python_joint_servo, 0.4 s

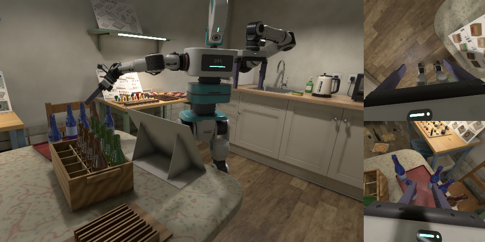R joints 90 27 100 122 138 63 -73, 67 -746 991, -1 -70 -71, -100 2 0, 52. L joints 116 17 -94 87 -65 94 -109, 439 37 1129, 0 0 -100, 0 -100 0, 128. Torso joints 399. Base. Camera 1362 -559 1250, -92 27 -28, 27 96 4
right.servo_j([1.573, 0.475, 1.740, 2.137, 2.405, 1.097, -1.268])
right.gripper.move(0.052)
left.servo_j([2.027, 0.295, -1.647, 1.525, -1.138, 1.649, -1.910])
left.gripper.move(0.128)
torso.move(0.399)
base.move(0.000, 0.000, 0.000)

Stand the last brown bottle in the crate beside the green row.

right.servo_j([1.566, 0.623, 1.746, 2.108, 2.354, 0.962, -1.112])
left.servo_j([2.028, 0.295, -1.647, 1.524, -1.137, 1.650, -1.910])
